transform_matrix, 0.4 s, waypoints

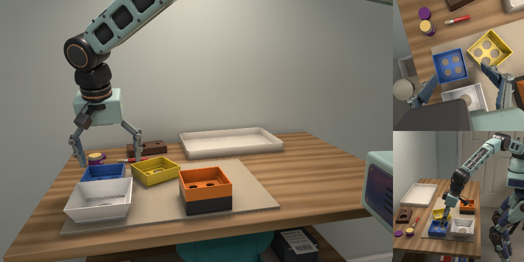R 423 609 86, 33 4 -94, 16 -99 1, 122. Camera -262 383 345, 96 1 -27, 0 -100 -3
matrix: 0.931 0.157 0.330 0.423 0.152 -0.988 0.040 0.609 0.333 0.013 -0.943 0.086; gripper: 0.122

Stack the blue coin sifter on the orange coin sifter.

matrix: 0.925 0.157 0.345 0.435 0.150 -0.988 0.047 0.637 0.349 0.008 -0.937 0.082
